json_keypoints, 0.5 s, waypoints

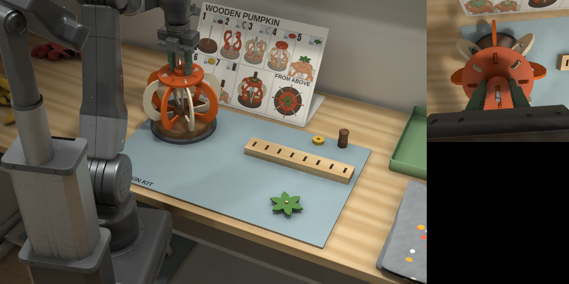R 537 -72 206, 0 0 -100, -27 -96 0, 39. Camera -962 -487 1137, 77 17 -61, 20 -98 -2
{"arm": {"points": [536.6, -71.7, 325.6, 544.5, -43.3, 205.6, 528.8, -100.2, 205.6]}}

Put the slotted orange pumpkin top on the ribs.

{"arm": {"points": [536.8, -72.1, 324.8, 546.6, -36.3, 204.9, 526.4, -107.5, 204.8]}}
